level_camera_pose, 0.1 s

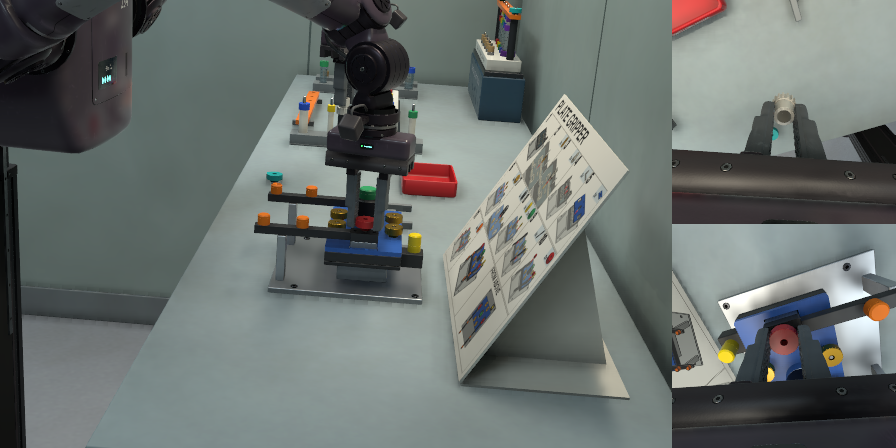R 67 421 1295, 0 100 0, -96 0 28, 26. L 35 343 1729, 0 100 0, -48 0 -88, 17. Base. Camera 525, 2 32 95, 100 -6 0
R517605574500600500404500528026 L509586682500600500452500412017 B500500500

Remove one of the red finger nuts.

R517605574500600500402500481000 L509586682500600500452500412000
